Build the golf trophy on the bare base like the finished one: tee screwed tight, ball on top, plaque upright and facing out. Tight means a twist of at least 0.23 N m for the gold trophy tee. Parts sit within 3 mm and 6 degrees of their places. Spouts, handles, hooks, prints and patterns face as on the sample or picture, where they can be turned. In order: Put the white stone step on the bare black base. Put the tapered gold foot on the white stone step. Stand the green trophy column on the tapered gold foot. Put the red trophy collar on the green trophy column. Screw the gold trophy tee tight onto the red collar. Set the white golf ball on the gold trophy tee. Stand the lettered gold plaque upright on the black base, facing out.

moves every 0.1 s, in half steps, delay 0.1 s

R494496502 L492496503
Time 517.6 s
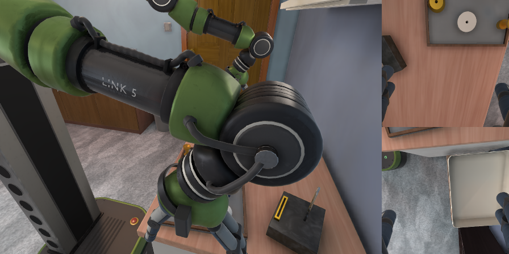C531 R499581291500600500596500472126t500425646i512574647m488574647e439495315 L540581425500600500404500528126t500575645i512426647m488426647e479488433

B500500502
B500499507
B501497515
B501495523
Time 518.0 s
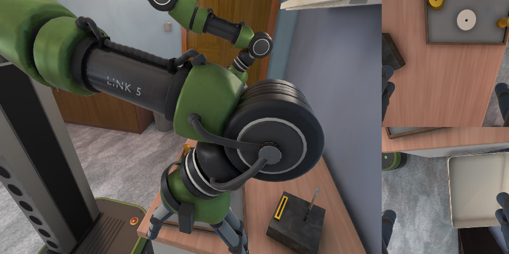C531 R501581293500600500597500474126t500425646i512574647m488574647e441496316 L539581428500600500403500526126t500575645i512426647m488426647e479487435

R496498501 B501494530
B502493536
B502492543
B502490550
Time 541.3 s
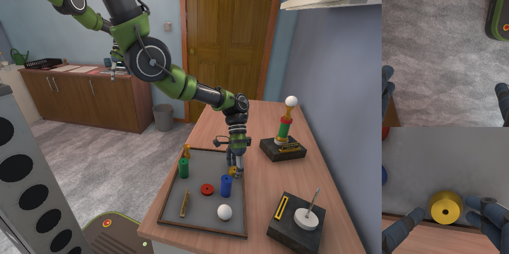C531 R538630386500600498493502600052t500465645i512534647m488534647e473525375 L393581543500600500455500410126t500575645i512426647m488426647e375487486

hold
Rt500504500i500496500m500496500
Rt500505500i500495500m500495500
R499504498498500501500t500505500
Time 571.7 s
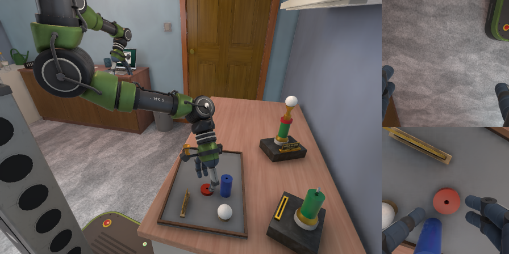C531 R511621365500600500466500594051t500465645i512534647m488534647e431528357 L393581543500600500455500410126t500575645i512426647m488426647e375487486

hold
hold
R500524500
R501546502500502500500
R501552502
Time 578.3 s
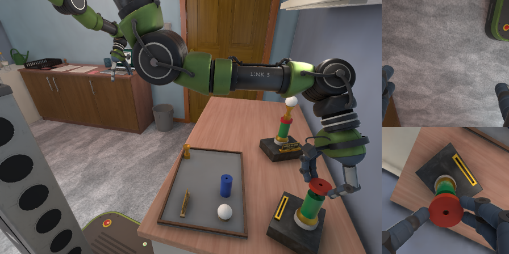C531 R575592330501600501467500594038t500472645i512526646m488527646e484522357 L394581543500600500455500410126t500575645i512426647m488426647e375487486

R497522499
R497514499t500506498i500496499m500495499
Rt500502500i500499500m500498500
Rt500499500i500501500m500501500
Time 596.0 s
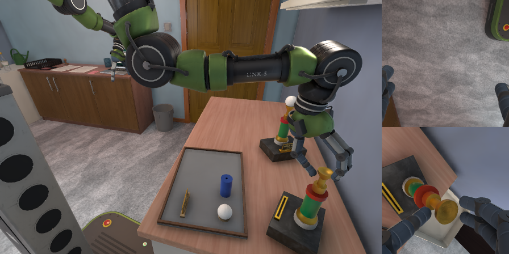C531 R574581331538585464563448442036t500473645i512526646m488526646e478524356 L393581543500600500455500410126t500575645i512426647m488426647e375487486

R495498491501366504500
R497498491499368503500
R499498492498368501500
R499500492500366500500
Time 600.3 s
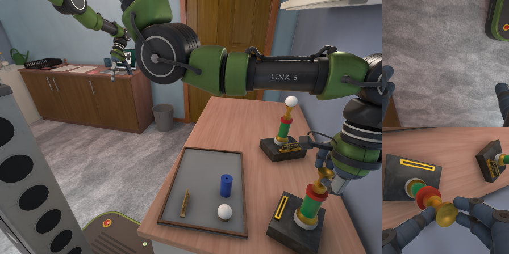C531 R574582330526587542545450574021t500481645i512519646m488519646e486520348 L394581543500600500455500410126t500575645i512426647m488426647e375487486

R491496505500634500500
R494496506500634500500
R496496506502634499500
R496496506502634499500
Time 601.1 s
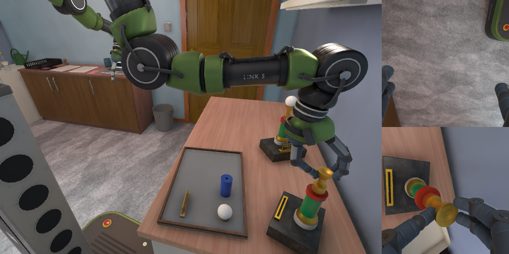C531 R574582331539587469569450447021t500481645i512519646m488519646e480523356 L394581543500600500455500410126t500575645i512426647m488426647e375487486

R503496503499634498500
R503496501499636498500
R504496501501636497500
R504496499501634497500
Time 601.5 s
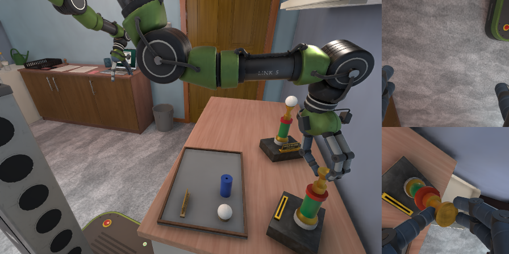C531 R575582331503586449507449414021t500481645i512519646m488519646e488520356 L394581543500600500455500410126t500575645i512426647m488426647e375487486

R503496497502634499500
R503496495500634500500
R503496495500634500500
R502496493499634498500
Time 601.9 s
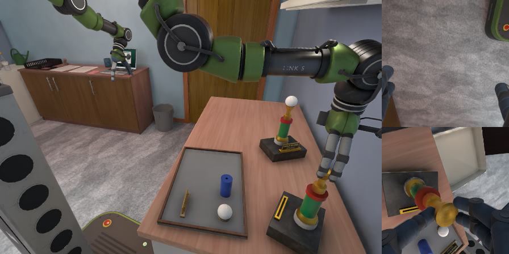C531 R575582331465586464441449437021t500481645i512519646m488519646e500513354 L394581543500600500455500410126t500575645i512426647m488426647e375487486

R499496492499632498500
R499496492499614498500
R498496494499590498500
R497496497499554498500
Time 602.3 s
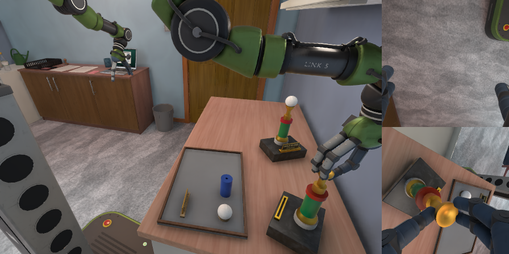C531 R575582330450586496414450493021t500481645i512518646m488519646e505508349 L394581543500600500455500410126t500575645i512426647m488426647e375487486

hold
hold
hold
hold
hold
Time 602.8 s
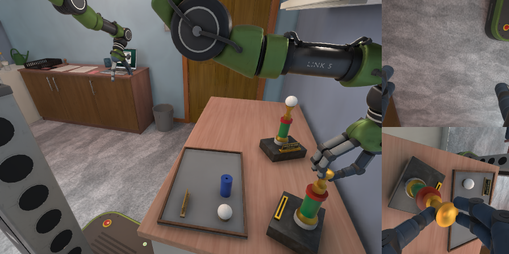C531 R575582330450587501413450502021t500481645i512519646m488519646e505508349 L394581543500600500455500410126t500575645i512426647m488426647e375487486

Rt500510496i500492497m500492498
R497496499500496500500t500503499i500497499m500497499
R498496501500480500500t500499500i500501500m500501500
R497496503500460500500t500498500i500502500m500502500
R496498506500426500500t500497500i500503500m500503500
R494498506500394500500t500496500i500504500m500504500
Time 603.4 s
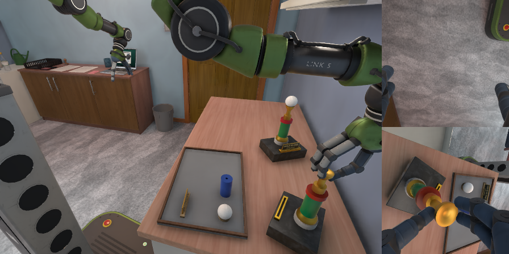C531 R575582331451587493414450488026t500478645i512521646m488521646e504509350 L394581543500600500455500410126t500575645i512426647m488426647e375487486

R492500507500374500500
R491498505500368500500i500503500
R491498505500366500500t500498500i500502500m500502500
R491498503501366502500i500502500
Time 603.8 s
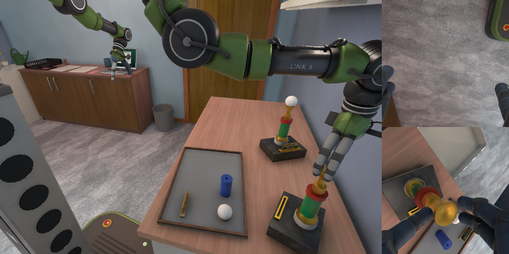C531 R575582331469587460446450432033t500475645i512524646m488525646e496515355 L394581543500600500455500410126t500575645i512426647m488426647e375487486

R490498501501366502500
R489498499500366500500t500499501
R489500497500366500500
R491500497500366500500
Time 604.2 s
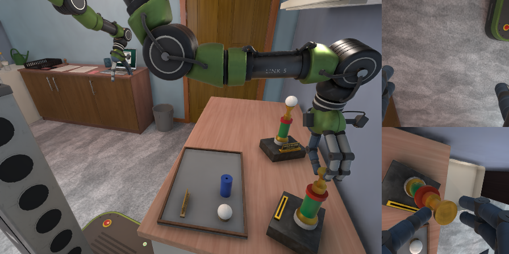C531 R574582331509586451515450415036t500473645i512526647m488526647e485521356 L394581543500600500455500410126t500575645i512426647m488426647e375487486

R492498494501366502500
R492498494501366502500
R494498494500366500500
R495498491500366500500
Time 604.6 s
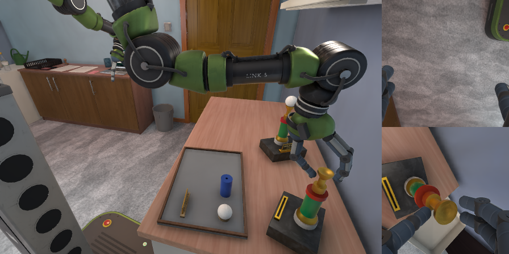C531 R574582331542587473573450454036t500473646i512526647m488526647e478524355 L393581543500600500455500410126t500575645i512426647m488426647e375487486

R495498491500366500500
R497500491500366500500
R499500492500366500500
R501498491498366501500
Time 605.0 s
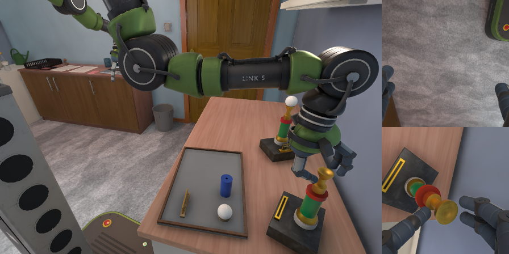C531 R574582330549586514583450523036t500473646i512526647m488526647e480523352 L393581543500600500455500410126t500575645i512426647m488426647e375487486

R504498492498364501500
R504498494498364501500
R505498496500366500500
R505496496500366500500
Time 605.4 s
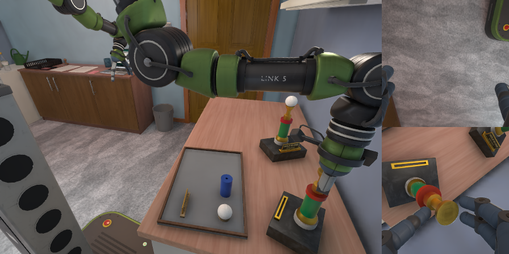C531 R574582330522587545538450578036t500473646i512526647m488526647e489518347 L394581543500600500455500410126t500575645i512426647m488426647e375487486

R506496498500366500500
R504496501500366500500
R505498503499366498500
R503498503499370498500
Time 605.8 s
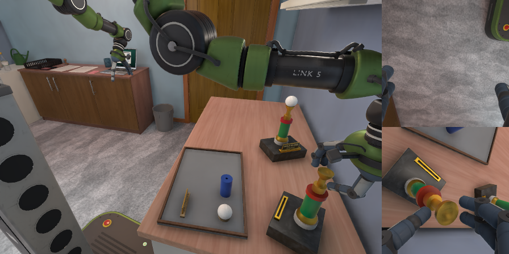C531 R575582330481586547468449580036t500473646i512526647m488526647e500511345 L394581543500600500455500410126t500575645i512426647m488426647e375487486

R503498503499388498500
R501496504499410498500
R498498501499446498500
hold
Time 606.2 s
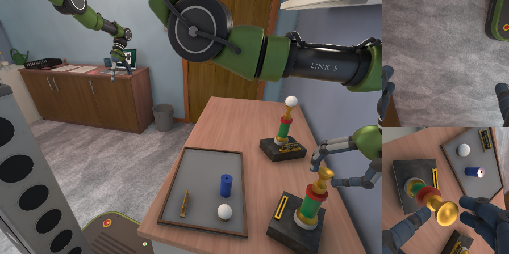C531 R576582330456587525425450543036t500473646i512526647m488526647e505508346 L394581543500600500455500410126t500575645i512426647m488426647e375487486

R497498499500494500500
hold
hold
R496498499500502500500t500505500i500496500m500496500
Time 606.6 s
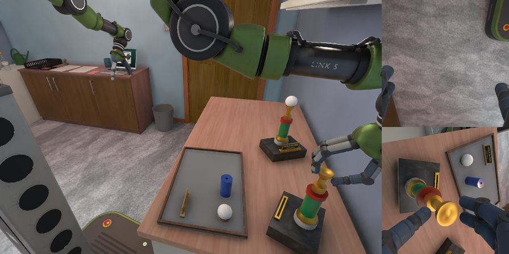C531 R576582330455587522422450538036t500473646i512526647m488526647e505508346 L394581543500600500455500410126t500575645i512426647m488426647e375487486

Rt500506500i500495500m500495500
R496498499500504500500t500506500i500495500m500495500
R496498499500506500500t500506500i500495500m500495500
R496498499500520500500t500506500i500495500m500495500
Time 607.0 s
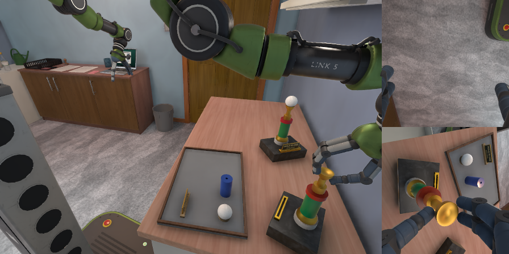C531 R575582330455587523423450540026t500479646i512521647m488522647e505508346 L394581543500600500455500410126t500575645i512426647m488426647e375487486

R495498497500538500500t500501500i500498500m500500499
R492498496500572500500t500506497i500496498m500496498
R490498495499604498500t500512495i500492497m500492497
R490496495499626498500t500517493i500490496m500488496
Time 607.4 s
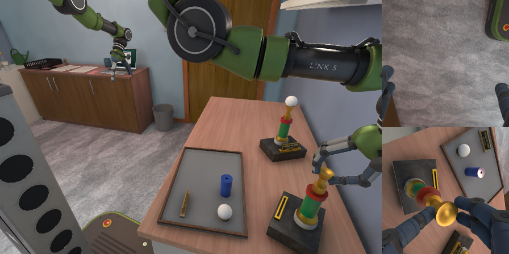C531 R575582330464587535439450561023t500480646i512519646m488520646e501510345 L394581543500600500455500410126t500575645i512426647m488426647e375487486

R490496495500632500500m500489497
R489496497500634500500
R489496497500634500500
R489496499500634500500
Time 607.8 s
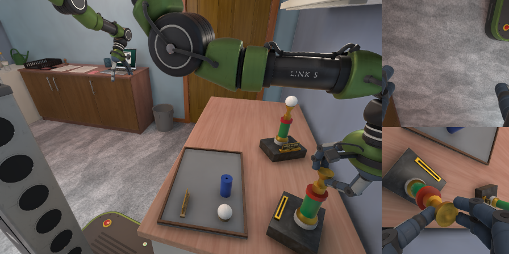C531 R574582330502587550503450587021t500481645i512519646m488519646e491517346 L394581543500600500455500410126t500575645i512426647m488426647e375487486

R490496501500634500500
R491496503500634500500
R491496505502634499500
R494496506502634499500
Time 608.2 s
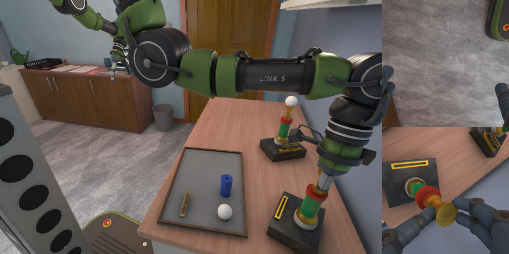C531 R574582330538587532566450556021t500481645i512519646m488519646e481522351 L394581543500600500455500410126t500575645i512426647m488426647e375487486

R494496506502634499500
R496496508500634500500
R498496507500634500500
R500496506502634499500
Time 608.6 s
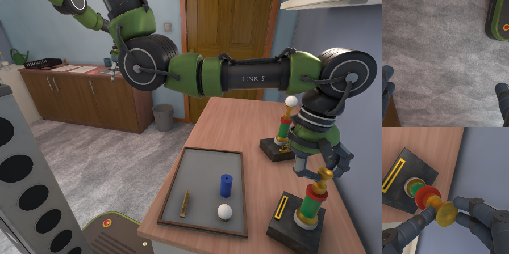C531 R574582331550586493586450489021t500481645i512519646m488519646e478524355 L394581543500600500455500410126t500575645i512426647m488426647e375487486

R502496506502636499500
R501496504502636499500
R503496503502634499500
R505496503500634500500
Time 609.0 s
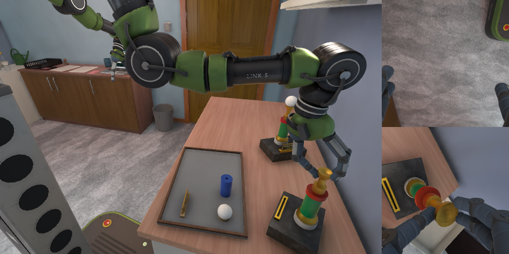C531 R574582331528586458549450429021t500481645i512519646m488519646e483522356 L394581543500600500455500410126t500575645i512426647m488426647e375487486

R504494501500634500500
R504494499499636498500
R505496496501636497500
R504496494501634497500
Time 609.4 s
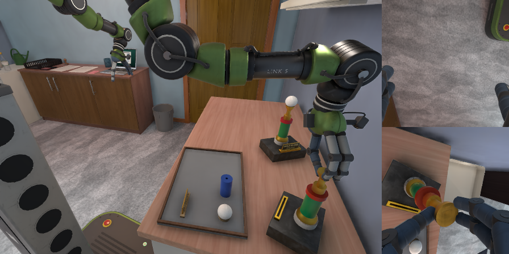C531 R575582331487586451479449416021t500481645i512519646m488519646e494516355 L394581543500600500455500410126t500575645i512426647m488426647e375487486

R503494495499634498500
R502494493499634498500
R501496491499630498500
R499496492499612498500
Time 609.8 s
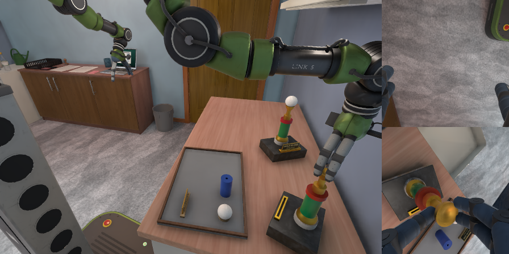C531 R575582331455586476424449459021t500481645i512519646m488519646e503510351 L394581543500600500455500410126t500575645i512426647m488426647e375487486

R498494494499588498500
R497494497499554498500
hold
R497496499500508500500
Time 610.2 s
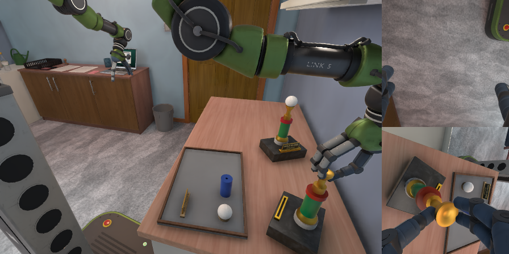C531 R575582331450587500413450501021t500481645i512519646m488519646e505508349 L394581543500600500455500410126t500575645i512426647m488426647e375487486

hold
hold
hold
hold
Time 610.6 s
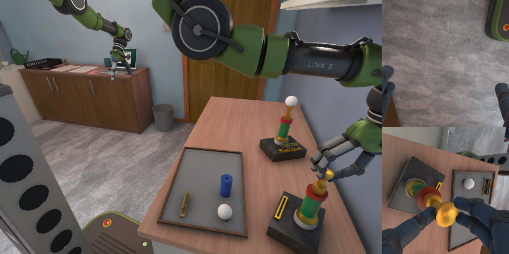C531 R575582331450587501414450502021t500481645i512519646m488519646e505508349 L394581543500600500455500410126t500575645i512426647m488426647e375487486

hold
R497494499
R497492499
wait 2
R497494499500498500500t500511496i500493498m500492497
R497494499500494500500t500504499i500498499m500497499
R498494501499480498500t500499500i500501500m500501500
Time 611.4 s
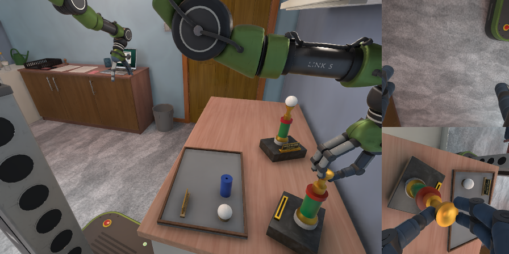C531 R575582331450586501414450501022t500480645i512519646m488520646e505508349 L394581543500600500455500410126t500575645i512426647m488426647e375487486

R497494503499460498500t500498500i500502500m500502500
R496496506500426500500t500497500i500503500m500503500
R494498506500394500500t500497500i500504500m500504500
R492500509501374502500t500495499i500504500m500504500
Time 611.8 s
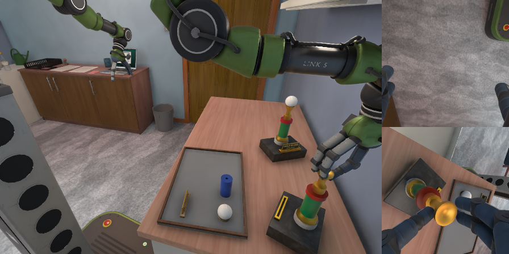C531 R575582331454587481420450467029t500476646i512522646m488522646e503510352 L394581543500600500455500410126t500575645i512426647m488426647e375487486

R492500507500368500500i500503500m500503500
R491498505500366500500t500498500i500502500m500502500
R488498502500366500500
R488498502501366502500
